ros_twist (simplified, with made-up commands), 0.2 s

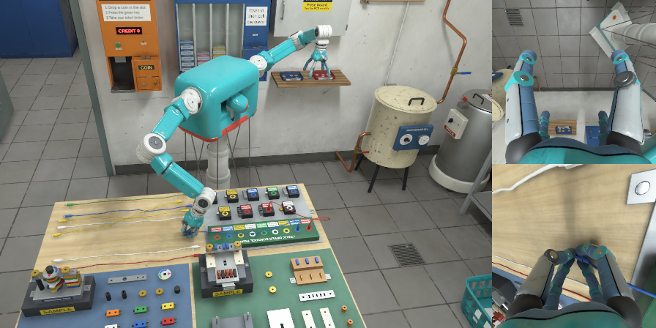R 294 -578 20, -32 -25 -91, 95 -15 -28, 8, tips 0 -6 123, 13 0 123, 0 16 123, -8 0 123. L 327 426 424, 0 0 -100, 0 -100 0, 126, tips 0 73 123, 73 0 123, 0 -73 123, -73 0 123. Base. Camera 1132 -1393 1267, -45 66 -60, 81 59 4

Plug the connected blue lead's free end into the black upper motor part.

right_twist: {linear: {x: 0.000, y: 0.000, z: 0.000}, angular: {x: 0.00, y: 0.00, z: 0.00}}
right_gripper: {position: 0.000}
right_thumb: {thumb_x: 0.000, thumb_y: 0.011, thumb_z: -0.007}
right_index: {index_x: -0.011, index_y: 0.000, index_z: -0.005}
right_middle: {middle_x: 0.000, middle_y: -0.010, middle_z: -0.004}
right_ring: {ring_x: 0.010, ring_y: 0.000, ring_z: -0.006}
left_twist: {linear: {x: 0.000, y: 0.000, z: 0.000}, angular: {x: 0.00, y: 0.00, z: 0.00}}
left_gripper: {position: 0.126}
left_thumb: {thumb_x: 0.000, thumb_y: 0.000, thumb_z: 0.000}
left_index: {index_x: 0.000, index_y: 0.000, index_z: 0.000}
left_middle: {middle_x: 0.000, middle_y: 0.000, middle_z: 0.000}
left_ring: {ring_x: 0.000, ring_y: 0.000, ring_z: 0.000}
cmd_vel: {linear: {x: 0.000, y: 0.000}, angular: {z: 0.00}}
